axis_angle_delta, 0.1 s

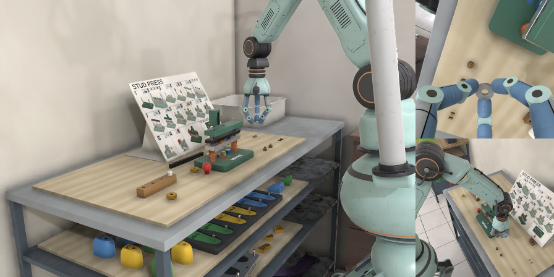R 417 -145 128, 0 2 -100, 100 -7 0, 17, tips 0 -17 147, 15 9 146, -13 8 146. Base. Camera -269 1158 441, 55 -80 -25, -83 -56 -3

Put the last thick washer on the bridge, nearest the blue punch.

position: 1.7 4.2 2.9; rotation: 0.15 0.28 -0.95 3.2; gripper: 0.2; thumb: 0.0 0.6 -0.2; index: -0.6 -0.4 -0.3; middle: 0.6 -0.5 -0.4
base: 0.0 0.0 0.0
